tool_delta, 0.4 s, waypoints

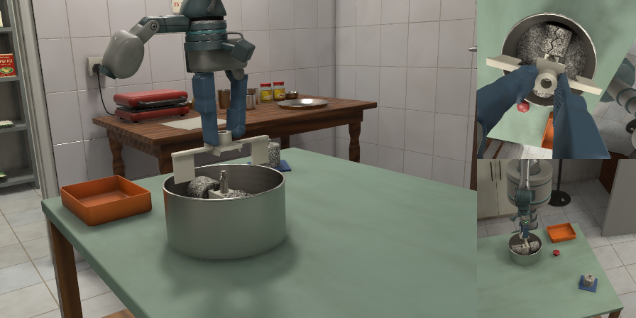R -46 148 750, 2 100 0, -83 2 -56, 29. Camera 1101, -1 24 97, 100 5 0

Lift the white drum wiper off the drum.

R606528500500500500483
